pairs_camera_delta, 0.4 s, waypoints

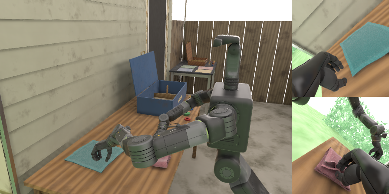R 89 334 1393, -12 98 -13, -23 -16 -96, 8, tips 15 36 123, 21 59 125, 4 60 125, -13 59 122, -28 61 109. L -226 326 1210, -10 93 35, 90 24 -37, 27, tips 15 -26 124, 21 -68 125, 4 -68 125, -13 -68 121, -28 -70 109. Base. Camera 1572, 1 -95 -31

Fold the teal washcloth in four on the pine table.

R: position x=+1 y=-9 z=+2 rotation rx=+0.7 ry=+0.1 rz=-0.2 grip=+15 thumb thumb_x=+0 thumb_y=-9 thumb_z=+1 index index_x=+0 index_y=+7 index_z=+1 middle middle_x=+0 middle_y=+5 middle_z=+1 ring ring_x=+0 ring_y=+8 ring_z=+0 little little_x=+0 little_y=+9 little_z=+0 | L: position x=+0 y=+0 z=+0 thumb thumb_x=+0 thumb_y=+0 thumb_z=+0 index index_x=+0 index_y=+0 index_z=+0 middle middle_x=+0 middle_y=+1 middle_z=+0 ring ring_x=+0 ring_y=+1 ring_z=+0 little little_x=+0 little_y=+0 little_z=+0 | base forward=+0 left=+0 turn_left=+0.0
